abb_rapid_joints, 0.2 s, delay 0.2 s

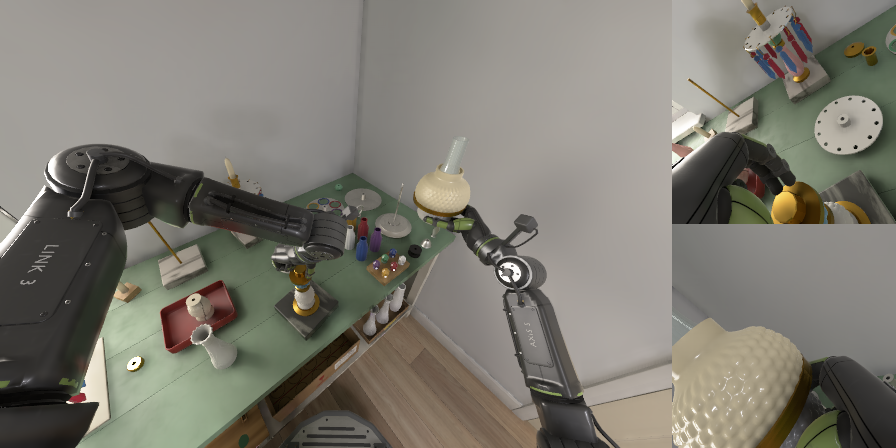R joints 8 27 7 110 -126 37 -116, 563 -254 290, 56 82 -11, 83 -56 0, 72, tips 15 5 124, 24 91 126, 6 93 125, -10 43 56, -22 41 51. L joints 101 17 -112 111 73 -99 146, 439 91 203, 0 -1 -100, -60 -80 1, 36, tips 14 -21 125, 24 -72 125, 6 -72 126, -10 -40 66, -21 -39 59. Torso joints 453. Base. Head 1 43. Camera 108 -2 667, 73 1 -68, 1 -100 0
T_ROB_R: MoveAbsJ [7.9,26.6,6.5,110.3,-126.0,36.7,-115.8], vmax, fine, tool0;
T_ROB_R: g_MoveTo 71.6;
T_ROB_R: Set_thumb [14.8,5.4,124.1];
T_ROB_R: Set_index [23.6,91.2,125.6];
T_ROB_R: Set_middle [5.6,92.8,125.4];
T_ROB_R: Set_ring [-10.0,42.9,56.2];
T_ROB_R: Set_little [-22.1,41.4,50.8];
T_ROB_L: MoveAbsJ [101.1,17.1,-111.7,110.7,72.7,-99.4,146.3], vmax, fine, tool0;
T_ROB_L: g_MoveTo 36.1;
T_ROB_L: Set_thumb [14.5,-21.2,124.6];
T_ROB_L: Set_index [23.8,-72.3,125.4];
T_ROB_L: Set_middle [5.9,-72.4,125.6];
T_ROB_L: Set_ring [-9.7,-40.1,65.9];
T_ROB_L: Set_little [-21.1,-39.3,59.1];
Set_torso [452.8];
Set_base [0.0,0.0,0.0];
Set_head [0.7,42.9];

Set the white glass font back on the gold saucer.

T_ROB_R: MoveAbsJ [7.9,26.7,6.6,110.6,-126.0,36.8,-115.7], vmax, fine, tool0;
T_ROB_R: g_MoveTo 56.5;
T_ROB_R: Set_thumb [20.1,60.4,107.2];
T_ROB_R: Set_index [20.2,60.1,122.6];
T_ROB_R: Set_middle [6.7,61.6,118.4];
T_ROB_R: Set_ring [-10.6,42.1,56.6];
T_ROB_R: Set_little [-21.8,41.5,50.8];
T_ROB_L: MoveAbsJ [101.2,17.0,-111.8,110.7,72.8,-99.5,146.1], vmax, fine, tool0;
T_ROB_L: g_MoveTo 25.7;
T_ROB_L: Set_thumb [15.5,-27.2,124.6];
T_ROB_L: Set_index [23.8,-67.3,125.4];
T_ROB_L: Set_middle [5.9,-66.4,125.6];
T_ROB_L: Set_ring [-9.7,-40.0,65.3];
T_ROB_L: Set_little [-21.7,-39.4,58.6];
Set_head [0.6,42.9];
